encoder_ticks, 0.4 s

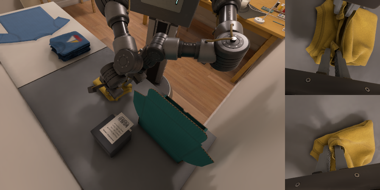R joints 92 -21 -145 42 -74 46 -5, 566 -75 38, -23 -27 -93, -40 -85 35, 12. L joints 81 14 -103 105 -50 -21 -29, 478 -33 37, 17 -44 -88, -40 -85 34, 12. Torso joints 698. Base. Camera 916 169 625, -56 -13 -82, -36 93 10
3092,1815,393,2522,1209,2575,1988,12,2975,2205,882,3243,1476,1813,1723,12,698,0,0,2048

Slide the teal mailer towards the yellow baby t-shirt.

3093,1814,393,2522,1208,2576,1989,18,2975,2206,882,3242,1476,1813,1722,18,698,0,0,2048
